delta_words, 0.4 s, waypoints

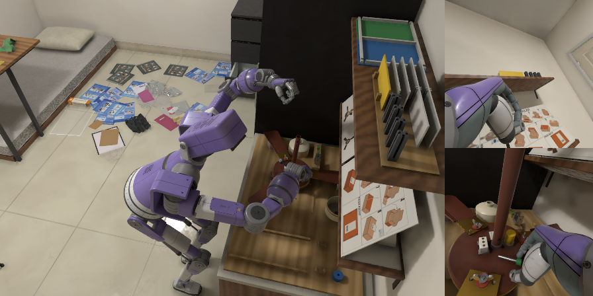R 344 1310 1093, -14 96 23, 84 0 54, 16, tips 15 25 124, 15 68 125, 6 44 74, -10 40 66. L 264 869 1124, 29 42 -86, -40 87 30, 0, tips 17 -39 106, 19 -51 108, 7 -44 68, -10 -41 61. Base. Camera 2181, -1 71 71, 100 1 0

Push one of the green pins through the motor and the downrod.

R left 1 near 1 tipaway 1 cw 2 open 1t500501500i500500500m500500499r500501500 L right 0t501498499i500502499m500500501r500500501 B500500500
